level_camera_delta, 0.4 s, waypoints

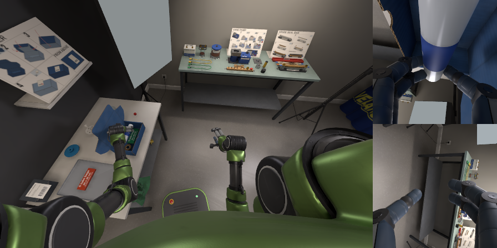R 183 708 378, -24 54 80, -16 -84 52, 40, tips 0 -29 145, 12 28 147, -12 28 147. L -447 823 494, 14 81 56, -99 9 12, 24, tips 0 20 144, 12 -23 146, -12 -19 146. Base. Camera 951, 0 84 54, 100 0 0

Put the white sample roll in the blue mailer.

R500500500500500500501t500500500i500500500m500500500 L498539500500499500485t500481493i500519493m500513496 B500500500
